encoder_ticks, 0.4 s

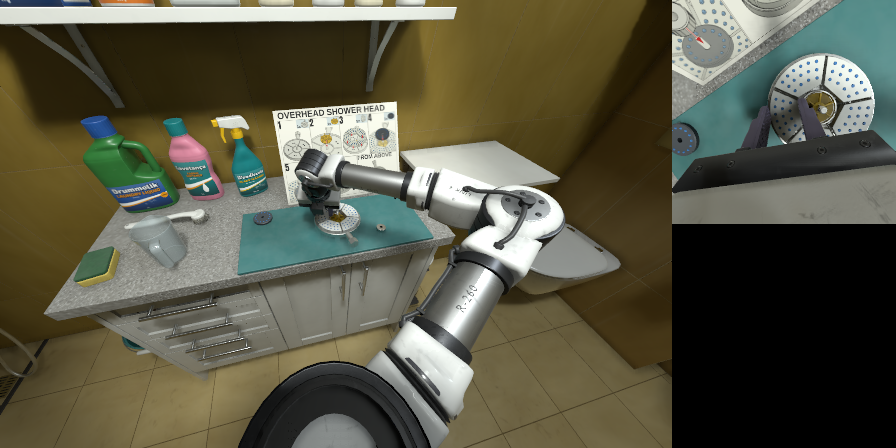R joints 53 104 -90 114 -100 76 72, 775 33 46, 41 -4 -91, -12 -99 -1, 39. Torso joints 575. Camera 252 -1 500, 72 -1 -70, -1 -100 0
2646,3235,1029,3347,914,2908,2866,39,575

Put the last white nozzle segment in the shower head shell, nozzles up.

2646,3235,1029,3347,914,2908,2865,54,575
